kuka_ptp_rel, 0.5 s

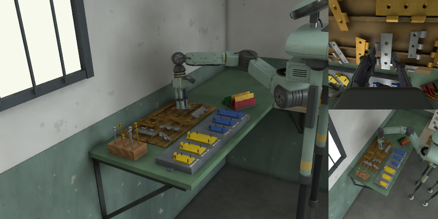R joints 42 102 -88 80 -65 96 -140, 769 32 67, -17 17 -97, 0 -99 -17, 39. Torso joints 618. Base. Camera -169 1510 768, 54 -75 -38, -83 -56 -6

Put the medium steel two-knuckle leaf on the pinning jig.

PTP_REL {A1 15.17, A2 2.76, A3 5.93, A4 28.35, A5 2.33, A6 -7.67, A7 13.55}
GRIP(29.2)
SET_torso({t1 -0.9})
